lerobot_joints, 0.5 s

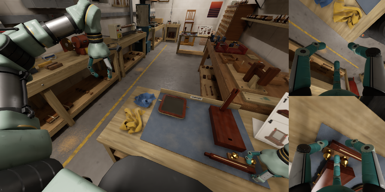R joints 83 72 -97 115 -126 93 108, 401 -385 63, 0 0 -100, 2 100 0, 51, tips 0 -35 147, 29 17 147, -29 17 147. L joints 125 56 -105 87 -121 134 -129, 479 396 352, 0 0 -100, -34 -94 0, 67, tips 0 41 146, 36 -21 147, -36 -21 147. Torso joints 380. Base. Head 21 40. Camera 104 31 604, 71 28 -65, 36 -93 0
{"right_j1.pos": 82.7, "right_j2.pos": 71.6, "right_j3.pos": -97.2, "right_j4.pos": 115.1, "right_j5.pos": -126.4, "right_j6.pos": 93.2, "right_j7.pos": 107.8, "right_grip.pos": 36, "right_thumb_x.pos": 0.0, "right_thumb_y.pos": -34.6, "right_thumb_z.pos": 146.8, "right_index_x.pos": 28.7, "right_index_y.pos": 16.5, "right_index_z.pos": 146.9, "right_middle_x.pos": -28.8, "right_middle_y.pos": 16.5, "right_middle_z.pos": 146.9, "left_j1.pos": 124.8, "left_j2.pos": 56.4, "left_j3.pos": -104.7, "left_j4.pos": 86.6, "left_j5.pos": -121.4, "left_j6.pos": 133.6, "left_j7.pos": -129.3, "left_grip.pos": 47, "left_thumb_x.pos": 0.0, "left_thumb_y.pos": 41.0, "left_thumb_z.pos": 146.4, "left_index_x.pos": 35.6, "left_index_y.pos": -20.9, "left_index_z.pos": 146.7, "left_middle_x.pos": -36.2, "left_middle_y.pos": -21.0, "left_middle_z.pos": 147.0, "t1.pos": 379.6, "forward.pos": 0.0, "left.pos": 0.0, "turn_left.pos": 0.0, "pan.pos": 21.2, "tilt.pos": 40.1}

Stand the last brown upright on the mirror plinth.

{"right_j1.pos": 78.8, "right_j2.pos": 70.9, "right_j3.pos": -97.6, "right_j4.pos": 114.4, "right_j5.pos": -127.6, "right_j6.pos": 89.1, "right_j7.pos": 110.1, "right_grip.pos": 37, "right_thumb_x.pos": 0.0, "right_thumb_y.pos": -34.7, "right_thumb_z.pos": 146.9, "right_index_x.pos": 29.8, "right_index_y.pos": 17.0, "right_index_z.pos": 147.2, "right_middle_x.pos": -29.9, "right_middle_y.pos": 17.0, "right_middle_z.pos": 147.1, "left_j1.pos": 124.8, "left_j2.pos": 56.5, "left_j3.pos": -104.7, "left_j4.pos": 86.6, "left_j5.pos": -121.4, "left_j6.pos": 133.6, "left_j7.pos": -129.3, "left_grip.pos": 47, "left_thumb_x.pos": 0.0, "left_thumb_y.pos": 40.7, "left_thumb_z.pos": 146.7, "left_index_x.pos": 35.5, "left_index_y.pos": -20.9, "left_index_z.pos": 146.8, "left_middle_x.pos": -36.6, "left_middle_y.pos": -21.6, "left_middle_z.pos": 146.9, "t1.pos": 379.6, "forward.pos": 0.0, "left.pos": -0.1, "turn_left.pos": 0.0, "pan.pos": 21.2, "tilt.pos": 40.1}
